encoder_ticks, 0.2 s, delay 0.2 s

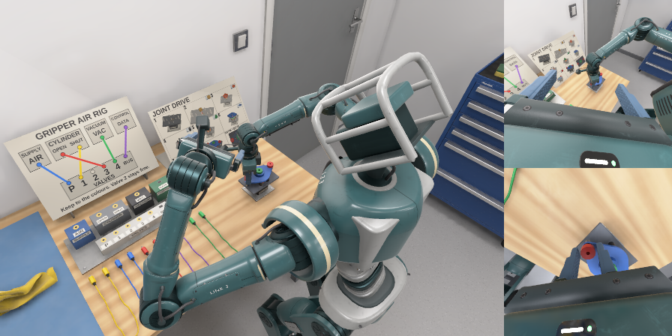R joints 96 7 -107 83 -82 75 17, 458 24 910, 0 -1 -100, 84 -54 0, 32. L joints 50 68 17 129 -64 87 -1, 317 239 1285, 57 -70 -43, -81 -54 -21, 110. Torso joints 394. Base. Camera -188 565 1818, 53 -46 -71, -64 -77 2
3140,2128,830,2992,1117,2902,2238,32,2616,2817,2240,3520,1317,3038,2041,110,394,0,0,2048

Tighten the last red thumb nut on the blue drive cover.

3129,2130,843,2990,1105,2914,1696,32,2614,2815,2242,3521,1316,3038,2041,110,394,0,0,2048
